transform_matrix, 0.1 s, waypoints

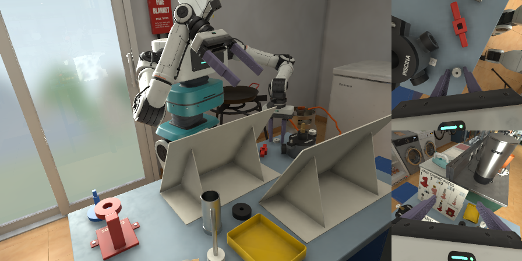R 516 -237 414, 78 11 -62, 14 -99 0, 128. L 395 166 16, 0 0 -100, -96 -27 0, 42. Base. Camera 936 -824 574, -68 61 -41, 69 72 -8
right matrix: 0.612 0.140 0.778 0.516 0.086 -0.990 0.110 -0.237 0.786 0.000 -0.618 0.414; gripper: 0.128
left matrix: 0.269 -0.963 0.004 0.395 -0.963 -0.269 0.000 0.166 0.001 -0.004 -1.000 0.016; gripper: 0.042
base: 0.000 0.000 0.000

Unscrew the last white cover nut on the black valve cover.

left matrix: 0.096 -0.995 0.005 0.409 -0.995 -0.096 -0.001 0.168 0.001 -0.004 -1.000 0.071
